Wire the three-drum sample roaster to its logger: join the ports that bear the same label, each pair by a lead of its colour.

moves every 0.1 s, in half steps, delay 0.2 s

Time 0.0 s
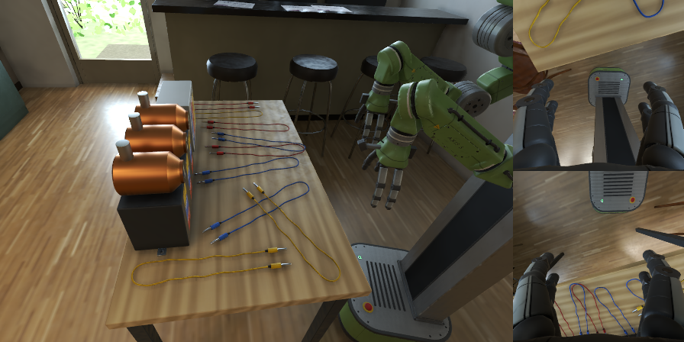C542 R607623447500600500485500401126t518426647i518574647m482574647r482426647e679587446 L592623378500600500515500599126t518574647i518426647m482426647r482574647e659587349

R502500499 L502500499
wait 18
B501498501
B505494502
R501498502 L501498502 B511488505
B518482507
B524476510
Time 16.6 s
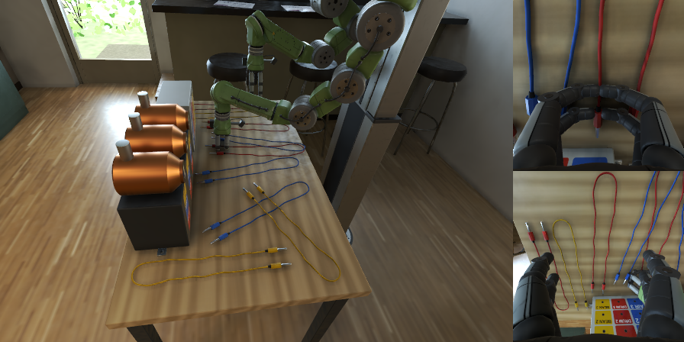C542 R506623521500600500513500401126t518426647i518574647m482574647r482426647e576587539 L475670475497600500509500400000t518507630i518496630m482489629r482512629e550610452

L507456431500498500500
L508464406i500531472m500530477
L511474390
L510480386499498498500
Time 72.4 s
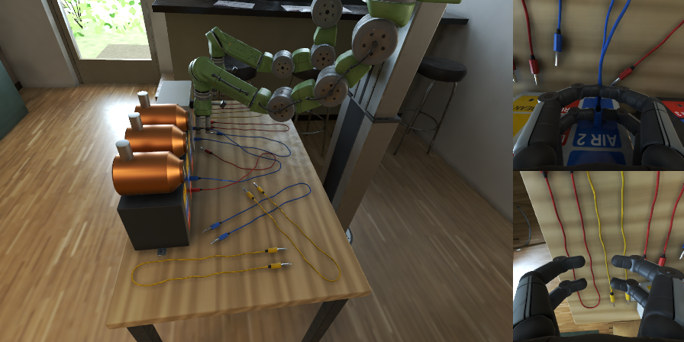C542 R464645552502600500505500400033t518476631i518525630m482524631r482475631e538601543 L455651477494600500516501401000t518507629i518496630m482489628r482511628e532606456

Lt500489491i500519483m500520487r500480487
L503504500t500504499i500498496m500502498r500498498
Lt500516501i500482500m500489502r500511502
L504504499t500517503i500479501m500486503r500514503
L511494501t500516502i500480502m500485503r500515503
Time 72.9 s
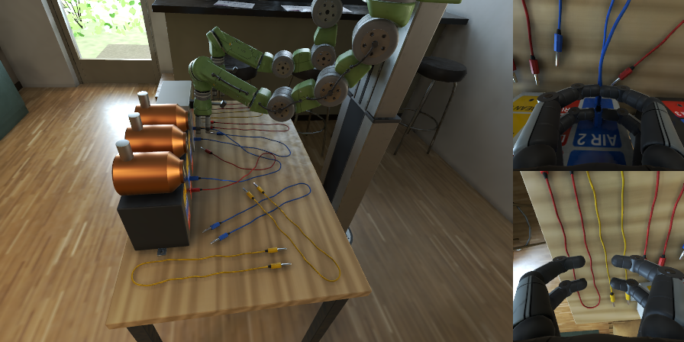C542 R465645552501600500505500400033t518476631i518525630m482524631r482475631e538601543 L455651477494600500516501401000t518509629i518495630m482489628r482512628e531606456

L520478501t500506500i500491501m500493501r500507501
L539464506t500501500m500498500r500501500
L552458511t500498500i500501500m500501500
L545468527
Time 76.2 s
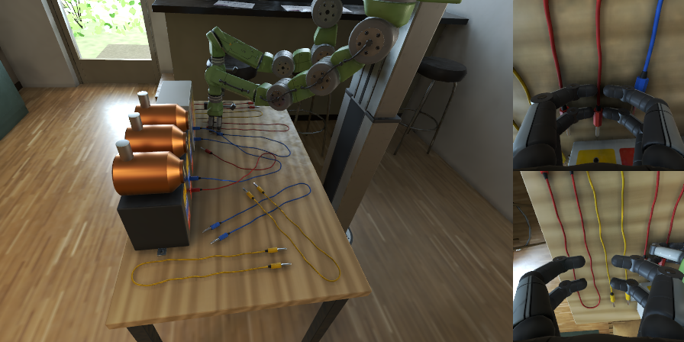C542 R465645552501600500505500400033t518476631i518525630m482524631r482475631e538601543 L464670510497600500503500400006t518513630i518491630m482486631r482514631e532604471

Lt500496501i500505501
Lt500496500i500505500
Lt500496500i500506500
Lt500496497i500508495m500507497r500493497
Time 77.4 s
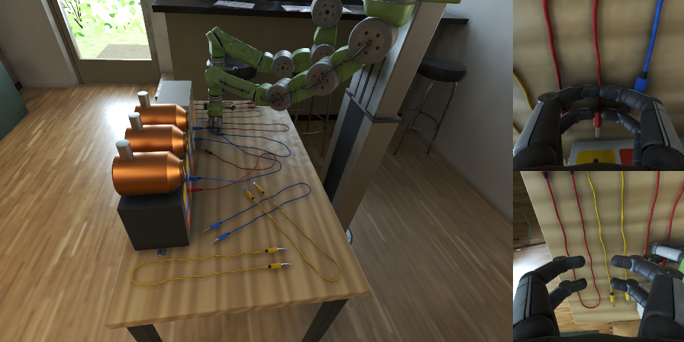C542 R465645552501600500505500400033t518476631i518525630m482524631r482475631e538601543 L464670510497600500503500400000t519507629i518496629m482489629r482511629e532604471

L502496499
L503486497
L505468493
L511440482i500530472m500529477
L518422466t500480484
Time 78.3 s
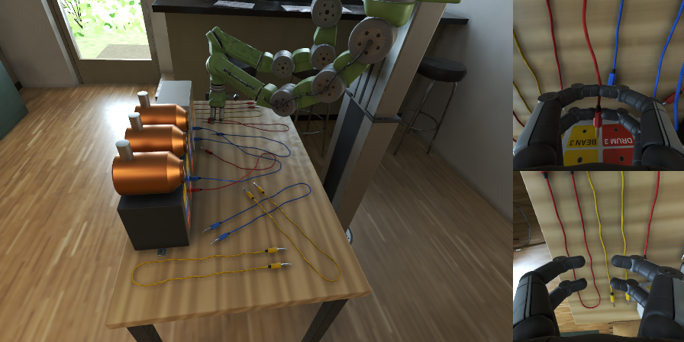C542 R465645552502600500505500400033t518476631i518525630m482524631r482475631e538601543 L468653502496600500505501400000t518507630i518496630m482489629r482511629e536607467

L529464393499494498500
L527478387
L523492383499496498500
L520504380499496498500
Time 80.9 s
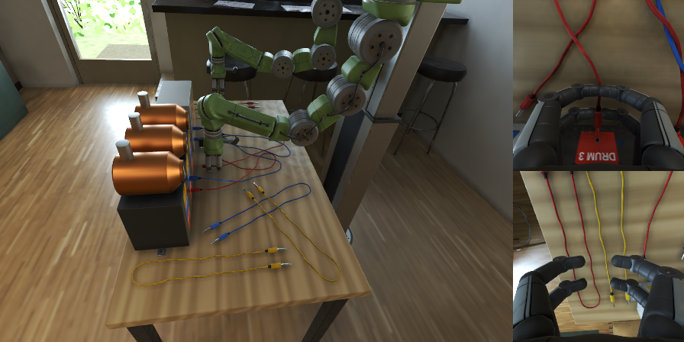C542 R465645552501600500505500400033t518476631i518525630m482524631r482475631e538601543 L470664435497600500514500401000t518507630i518496630m482489629r482511629e547618439

L490496498
L490496498r500470477
L490498498
L490498498
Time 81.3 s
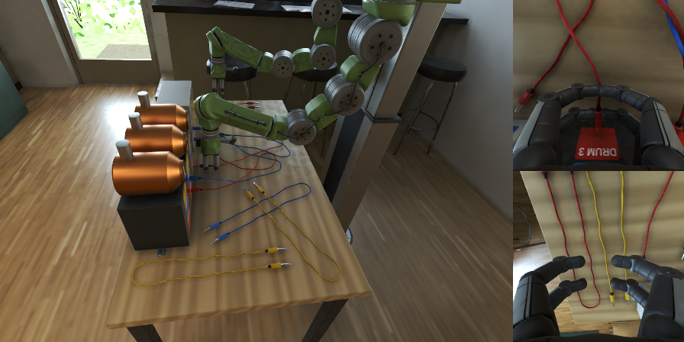C542 R465645552501600500505500400033t518476631i518525630m482524631r482475631e538601543 L468664434497600500514500401000t518507630i518496630m482489629r482512629e545617438

L490498498500500503500
L487498498500500506500
L487498498500500506500
L487498498500500506500
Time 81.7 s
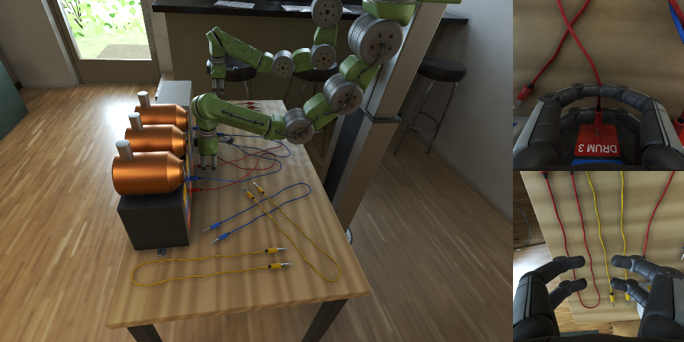C542 R465645552501600500505500400033t518476631i518525630m482524631r482475631e538601543 L466664434497600500514500401000t518507630i518496630m482489629r482512629e544616438

L487500498498500507500
L485498497499500508500
L480498496498500507500
L476498494m500529477
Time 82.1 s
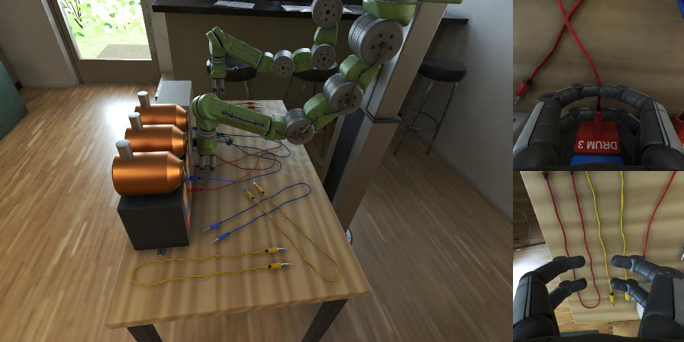C542 R465645552501600500505500400033t518476631i518525630m482524631r482475631e538601543 L465664434493600499515500401000t518507630i518496630m482489629r482512629e544617438

L474498494498502504500
L469496495
L475498495500500500500
L479498497
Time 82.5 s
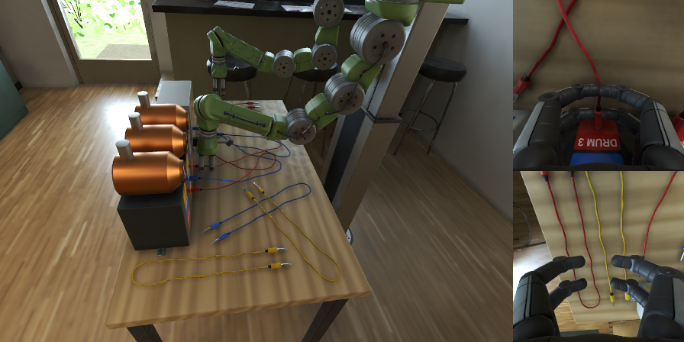C542 R466645552501600500505500400033t518476631i518525630m482524631r482475631e538601543 L463664434490599499515500401000t518507630i518496630m482489629r482512629e544617438

L476498494
L472498495
L468498493
L468498493
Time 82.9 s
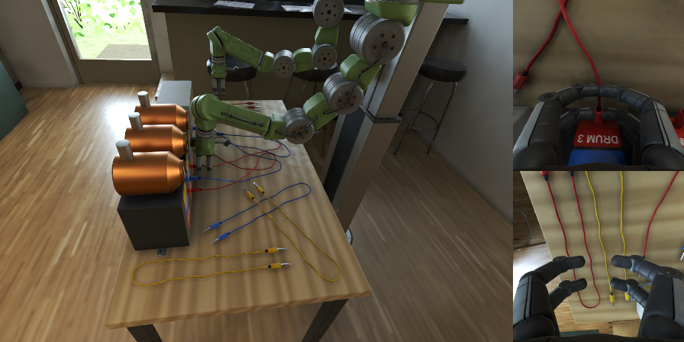C542 R466645552501600500505500400033t518476631i518525630m482524631r482475631e538601543 L461664434490599499515501401000t518507630i518496630m482489628r482512629e543616438

L493506498500500500500m500529478
hold
hold
L492504499r500470478
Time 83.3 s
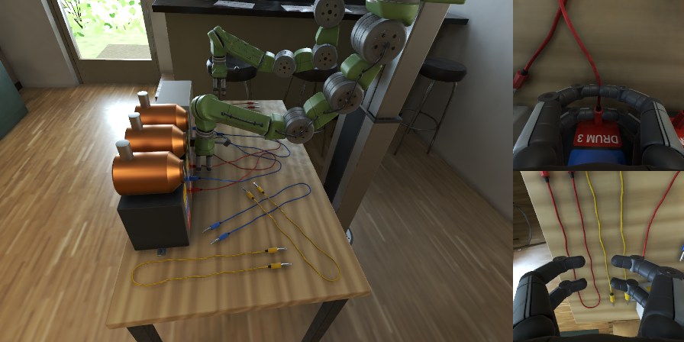C542 R465645552501600500505500400033t518476631i518525630m482524631r482475631e538601543 L461664434488599499515501401000t518507630i518496630m482489628r482512628e543617438

hold
hold
L500504500
L506504500
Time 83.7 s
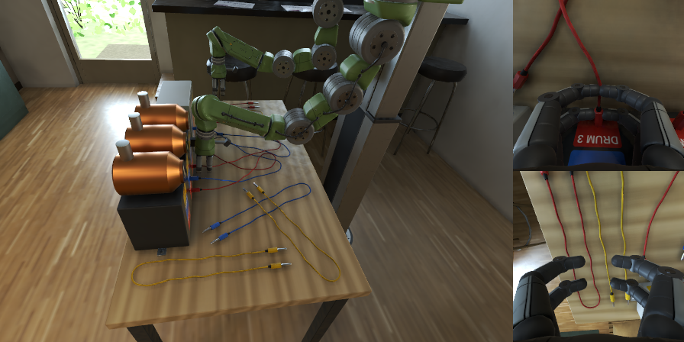C542 R465645552501600500505500400033t518476631i518525630m482524631r482475631e538601543 L461665434489599499516501401000t518507630i518496630m482489628r482512628e543617438

L507504502
hold
hold
L504504502500500497500i500530472
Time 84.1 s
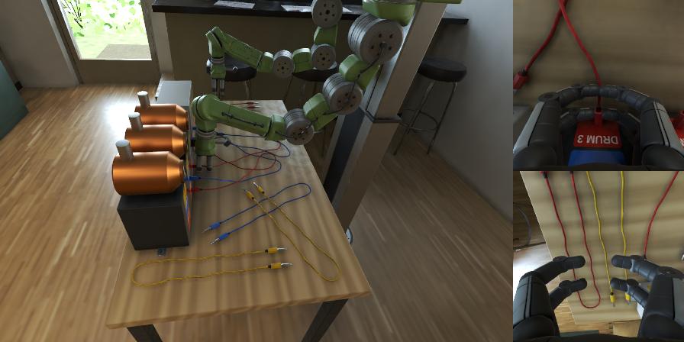C542 R464645552502600500505500400033t518476631i518525630m482524631r482475631e538601543 L462664434489599499515501401000t518507630i518496630m482489628r482512628e544617438

Lt500488489i500521481m500521486r500479486
Lt500504498i500499495m500502497r500497497
Lt500515501i500482500m500488502r500511502
L510496502t500518502i500479500m500485502r500513502
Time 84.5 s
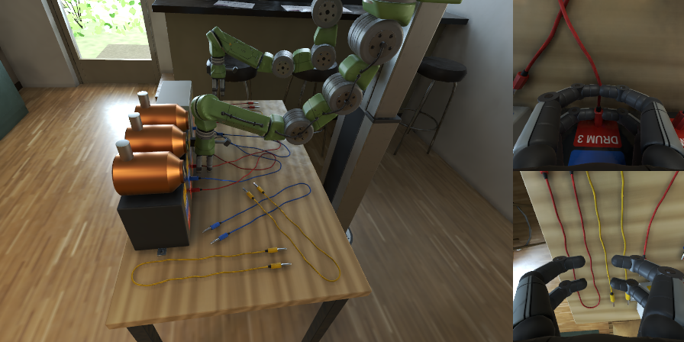C542 R465645552501600500505500400033t518476631i518525630m482524631r482475631e538601543 L462664434490599499515501401000t518507630i518496630m482489628r482512628e544617438

L521484503t500517503i500479502m500484503r500514503
L535466507t500507501i500490501m500493501r500507501
L549458514t500501500i500498501m500499501r500502501
L548454535500502500500t500498499r500499500
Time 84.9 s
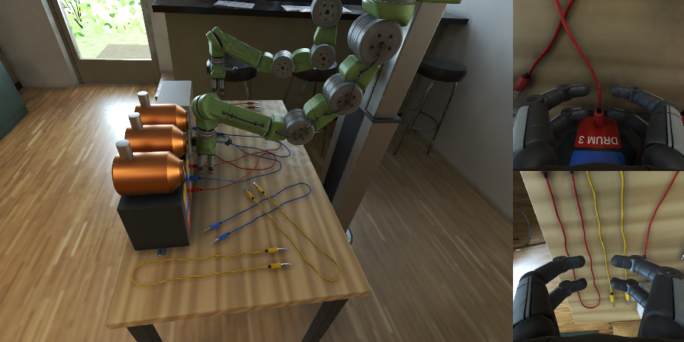C542 R465645552502600500505500400033t518476631i518525630m482524631r482475631e538601543 L463663434490600499515501401031t518525631i518477630m482477630r482523630e545617438

L538456560500504497500
L524464583500506494500i500501500
L512472600500508494500t500499500
L509482608500510494500
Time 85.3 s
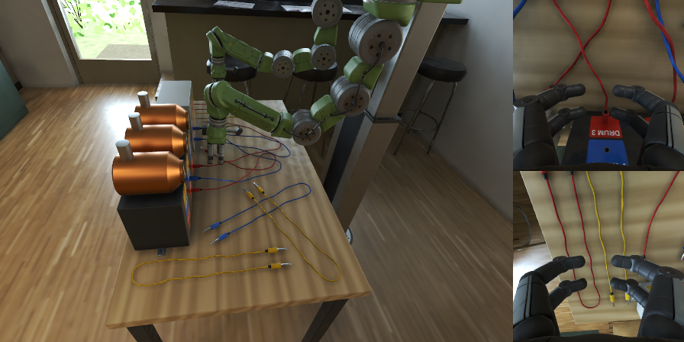C542 R465645552501600500505500400033t518476631i518525630m482524631r482475631e538601543 L472654441490600499514501401034t518525630i518475631m482475631r482525631e551618441

L510488613500508497500
L513496610502508496500
L512500609502508496500
L511506607502508496500
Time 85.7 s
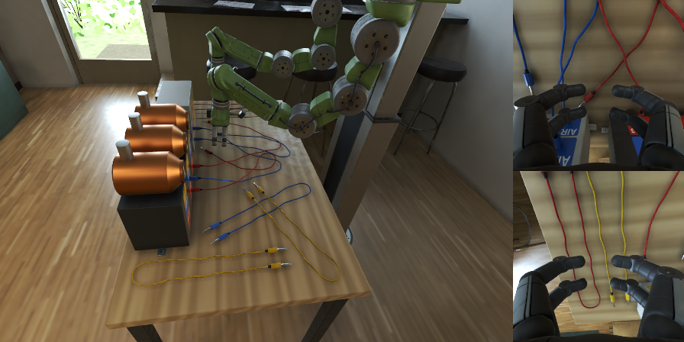C542 R465645552502600500505500400033t518476631i518525630m482524631r482475631e538601543 L475650465494600499508500400033t518524631i518475631m482475631r482525631e548615450

L509514606500508497500
L510528597500508497500
L509536584502508499500
L509540556
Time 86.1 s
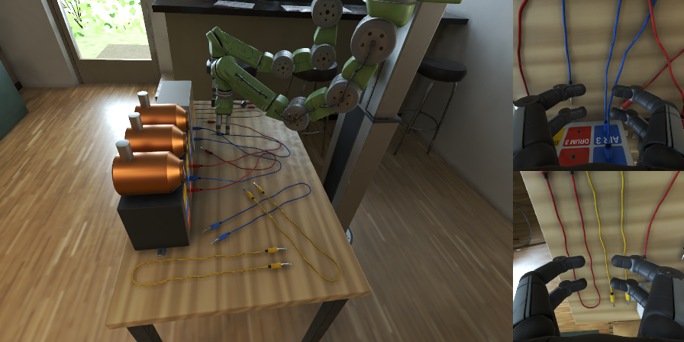C542 R465645552501600500505500400033t518476631i518525630m482524631r482475631e538601543 L476653488497600499502499400033t518524631i518475631m482475631r482525631e545614459

L505534527503502500500
L502524506
L502512499
hold
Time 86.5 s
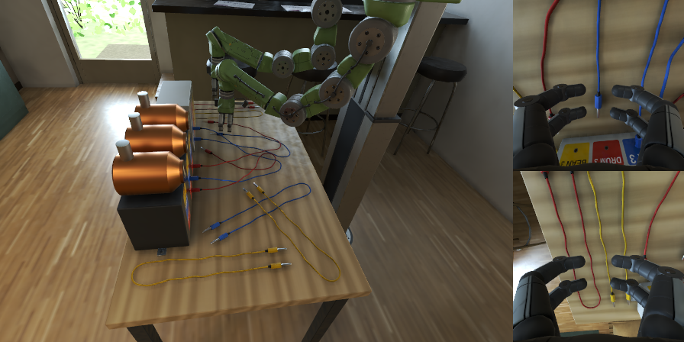C542 R465645552501600500505500400033t518476631i518525630m482524631r482475631e538601543 L477661498498600499499499400033t518524631i518475631m482475631r482525631e545615462

L503502497
L502500499
hold
L502500499t500498500i500503500m500503500r500497500
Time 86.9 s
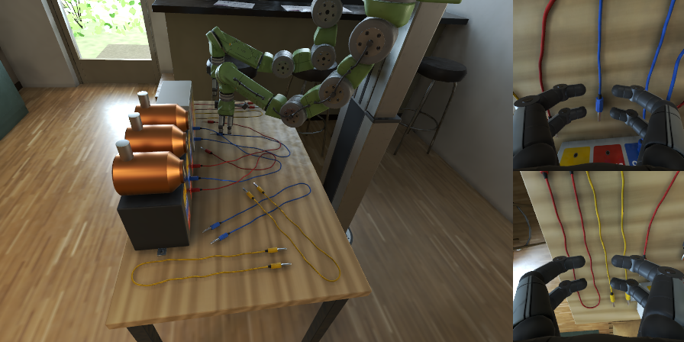C542 R465645552501600500505500400033t518476631i518525630m482524631r482475631e538601543 L477662498498600500499500400033t518524631i518475631m482475631r482525631e545615462

L502506496t500496500i500505500m500505500r500495500
L502512496t500496500i500505500m500505500r500495500
L502522496t500496500i500505500m500505500r500495500
L502528496501502502500i500505500m500505500r500495500
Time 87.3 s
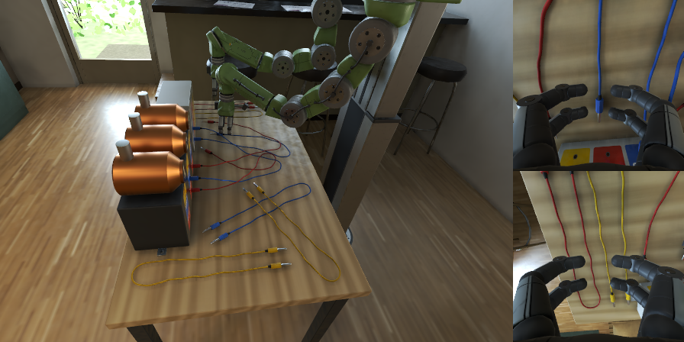C542 R465645552501600500505500400033t518476631i518525630m482524631r482475631e538601543 L477663498498600500499500400026t518521631i518479631m482479631r482521631e546615462

L502528496t500498500i500505500m500505500r500495500
L502524499t500497500i500505500m500505500r500495500
L502516499t500497500i500505500m500505500r500495500
L502510499t500496500i500505500m500505500r500495500
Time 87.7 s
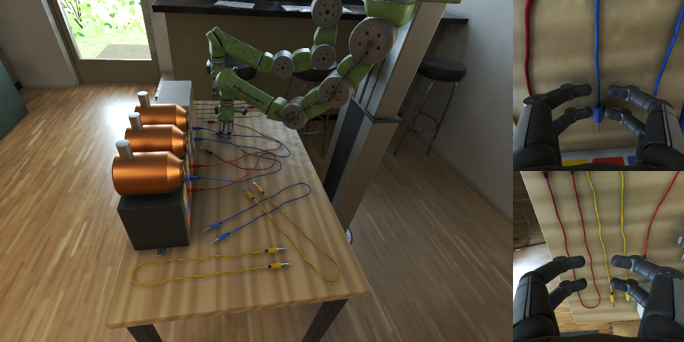C542 R465645552501600500505500400033t518476631i518525630m482524631r482475631e538601543 L477668498497600500498500400019t518519631i518484631m482484631r482516631e546616461

Lt500496500i500505500m500503500r500499500
Lt500496500i500505500m500500499
Lt500496500i500505500
Lt500496500i500505500
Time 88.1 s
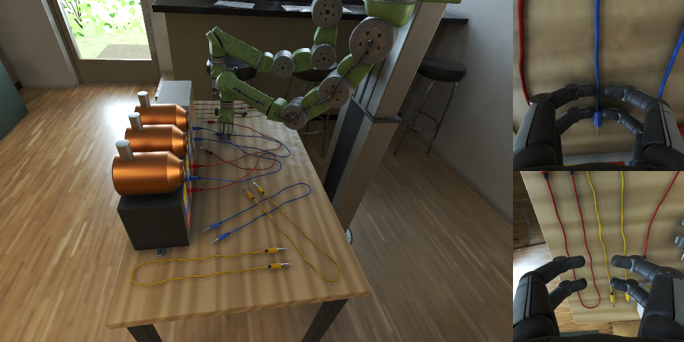C542 R465645552501600500505500400033t518476631i518525630m482524631r482475631e538601543 L477670498497600500498500400007t518513630i518491631m482487631r482514631e547617461

L503502497t500496500i500505500
Lt500496500i500505500
Lt500496500i500505500
Lt500496500i500503500
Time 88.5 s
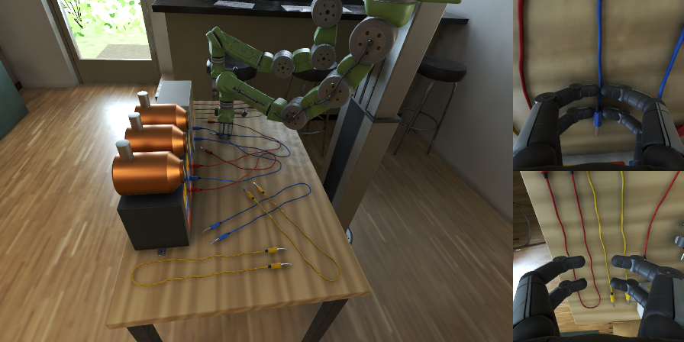C542 R465645552501600500505500400033t518476631i518525630m482524631r482475631e538601543 L477670498497600500498500400000t518510631i518494631m482486630r482514631e547617461

Lt500496497i500507495m500507496r500492496
Lt500488491i500520485m500520488r500480487
Lt500481484i500529474m500529478r500471477
Lt500479483i500530472m500530476r500470475
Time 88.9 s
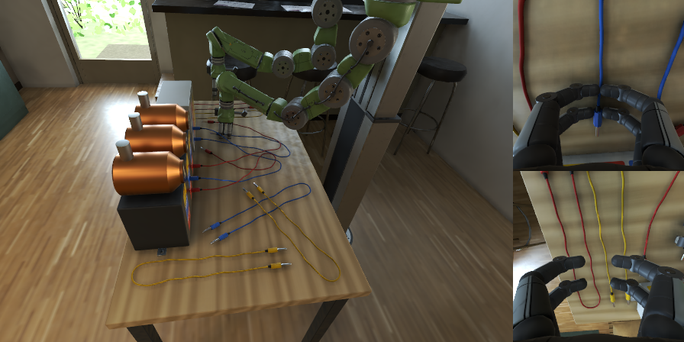C542 R465645552501600500505500400033t518476631i518525630m482524631r482475631e538601543 L477670498497600500498500400000t518509631i518494631m482487630r482513630e546617461

Lr500470476
Lm500529477
hold
hold
L502488499
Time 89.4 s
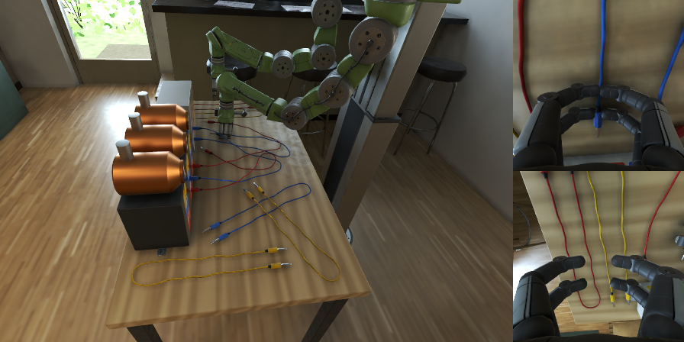C542 R465645552501600500505500400033t518476631i518525630m482524631r482475631e538601543 L477670498497600500498500400000t518508629i518496629m482489629r482511629e547617461

L503472497i500530473
L502446487500498503500
L503426473
L503412458500496500500
L504408441499494498500
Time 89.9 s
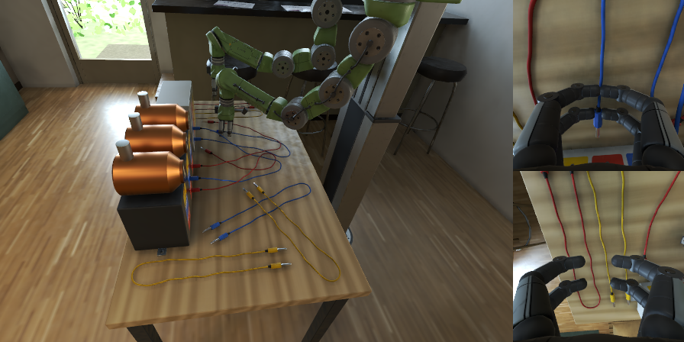C542 R465645552502600500505500400033t518476631i518525630m482524631r482475631e538601543 L477665497497600500499500400000t518508629i518496630m482489629r482511629e547616461

L505420427499492498500
L503436415500492500500
L506456403499492498500
L507472391499492498500
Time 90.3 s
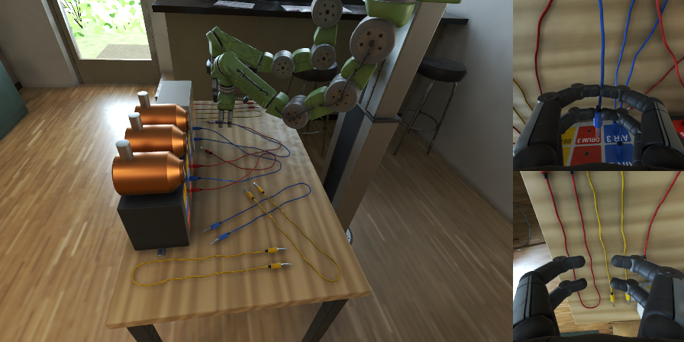C542 R465645552502600500505500400033t518476631i518525630m482524631r482475631e538601543 L478646484496600500503500400000t518508629i518496630m482489629r482511629e547612455

L509488384499492498500
L507502383499494498500
L507514386497494500500
L505524390498492501500
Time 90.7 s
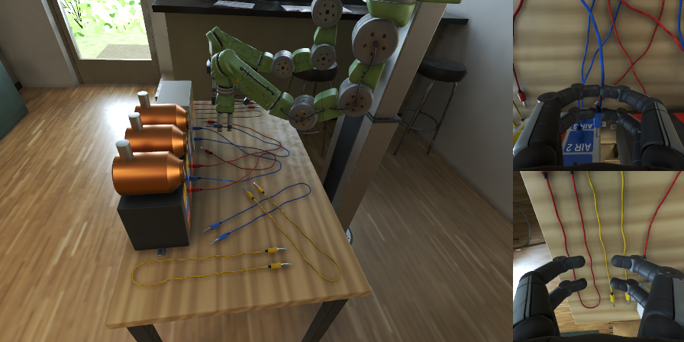C542 R465645552501600500505500400033t518476631i518525630m482524631r482475631e538601543 L479641465496600500508501400000t518508629i518496630m482489629r482511629e550609449

L499534403498492501500
L489538420499494498500
L476530447
L470518471498498501500
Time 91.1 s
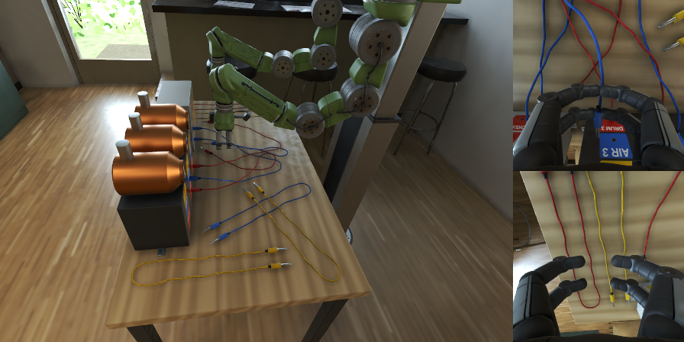C542 R465645552501600500505500400033t518476631i518525630m482524631r482475631e538601543 L479646443496600500513501401000t518508629i518496630m482489629r482511629e553613441

L475508490
L489502499
L498498501
hold
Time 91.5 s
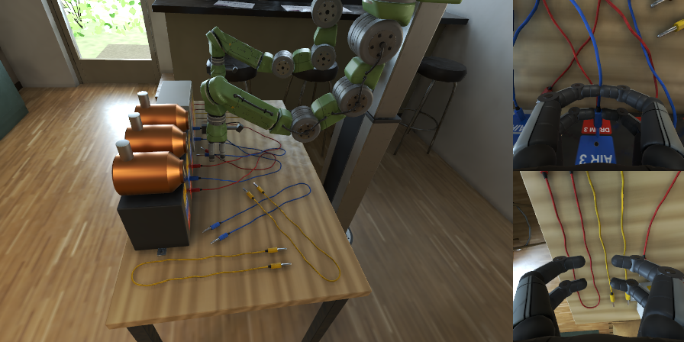C542 R465645552501600500505500400033t518476631i518525630m482524631r482475631e538601543 L473651435497600499515500401000t518508629i518496630m482489629r482511629e548614439

hold
hold
hold
L496498498
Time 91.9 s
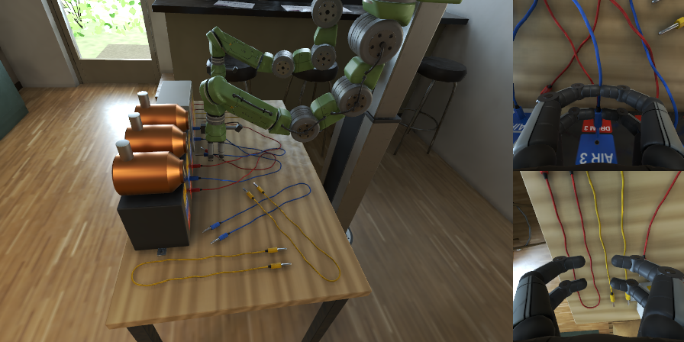C542 R465645552501600500505500400033t518476631i518525630m482524631r482475631e538601543 L473651435496600499515500401000t518508629i518496630m482489629r482511629e548614439

L493498498
L490498498
L490498498502502499500
L490498498
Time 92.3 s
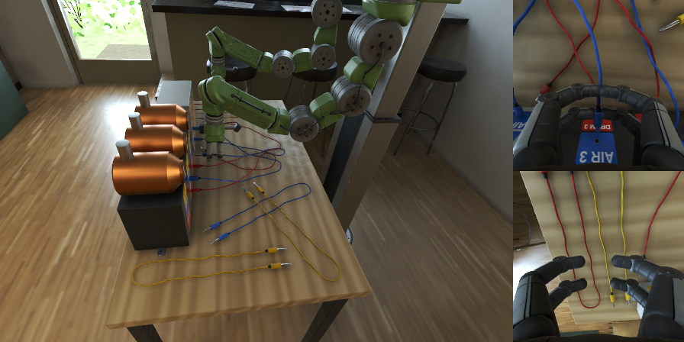C542 R465645552501600500505500400033t518476631i518525630m482524631r482475631e538601543 L472651435496600499515500401000t518508629i518496630m482489629r482511629e547614439

L490498498500500500500
L492498499
L492496499
L490496498
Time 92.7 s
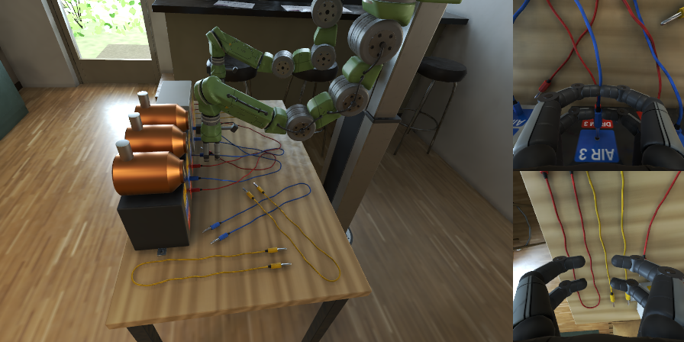C542 R465645552501600500505500400033t518476631i518525630m482524631r482475631e538601543 L469651434497600500514500401000t518508629i518496630m482489629r482511629e544613438

L490498498
L490498498
L492498497
L489498496500500503500
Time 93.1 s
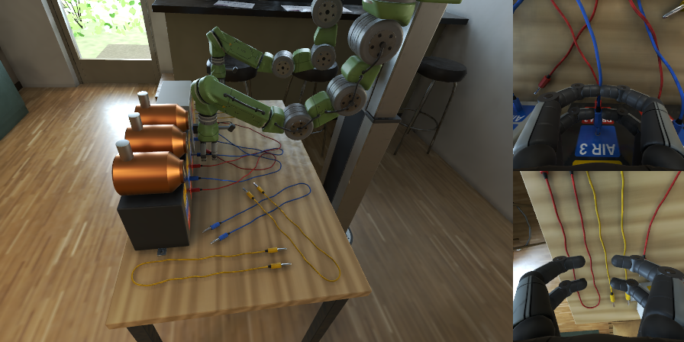C542 R465645552501600500505500400033t518476631i518525630m482524631r482475631e538601543 L467651434497600500514500401000t518508629i518496630m482489629r482511629e543612438

L487498498
L487498498500500506500
L487498498498500507500
L486498496499500508500
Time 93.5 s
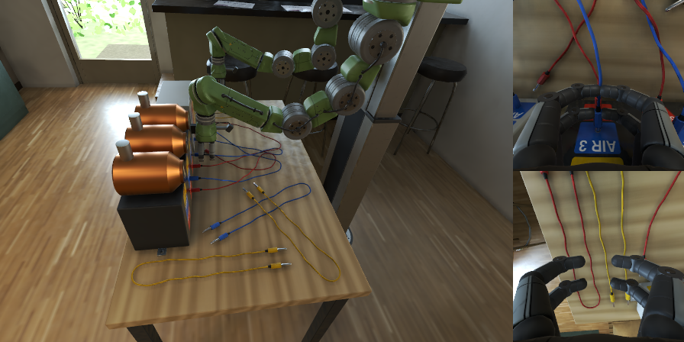C542 R465645552501600500505500400033t518476631i518525630m482524631r482475631e538601543 L465651434495600499514500401000t518508629i518496630m482489629r482511629e541612438

L483498496498500507500
L480498496498500507500
L478498496
L480498496r500470477
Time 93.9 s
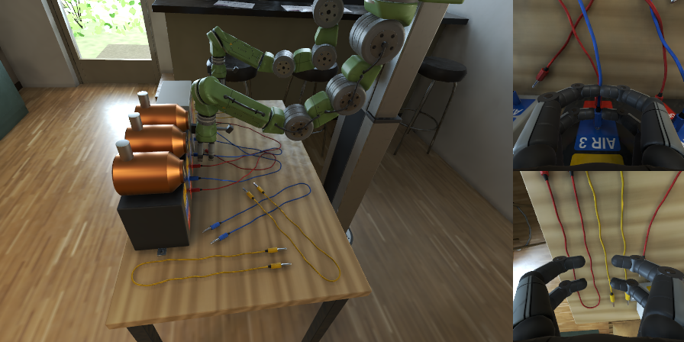C542 R465645552501600500505500400033t518476631i518525630m482524631r482475631e538601543 L463651434490600498514500401000t518508629i518496630m482489629r482511629e542613438

L480498496
L482498494
L478498496
L474498494
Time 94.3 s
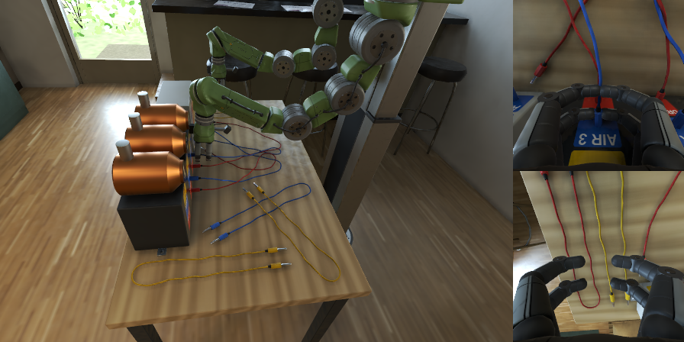C542 R465645552501600500505500400033t518476631i518525630m482524631r482475631e538601543 L462651433490599499515500401000t518508629i518496630m482489629r482511629e541613438

L468498493
L465496493
L494504500500500500500
hold
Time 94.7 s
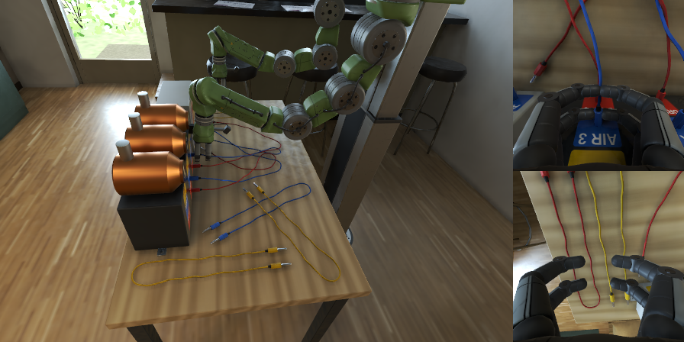C542 R466644552501600500505500400033t518476631i518525630m482524631r482475631e538601543 L461651433490599499515500401000t518508630i518496630m482489628r482511628e540612438

hold
hold
Lm500529479
Lr500470478
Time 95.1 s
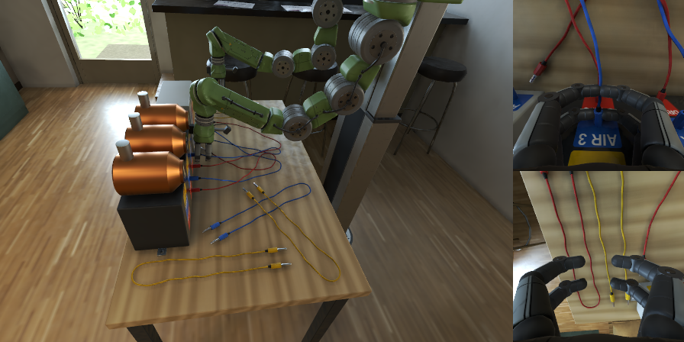C542 R465645552501600500505500400033t518476631i518525630m482524631r482475631e538601543 L461651434489599499515500401000t518508630i518496630m482489628r482511628e541613438

L494504500
L503504500
L507502502
L507504502m500529478
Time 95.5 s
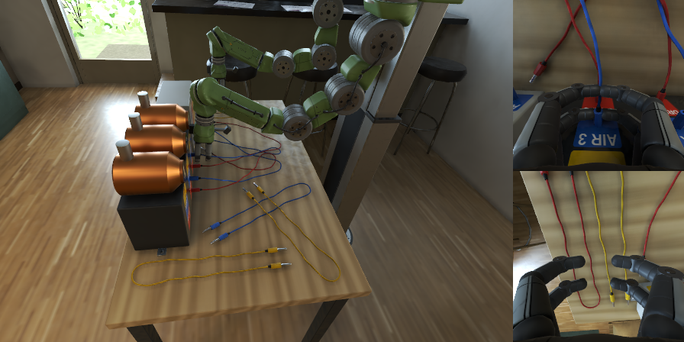C542 R465645552501600500505500400033t518476631i518525630m482524631r482475631e538601543 L461651433489599499515500401000t518508630i518496630m482489628r482511628e541613438

hold
hold
R504502489 L504504502500500497500t500481485i500529474m500528479r500471479
R502508475 Lt500491492i500516486m500518489r500482489
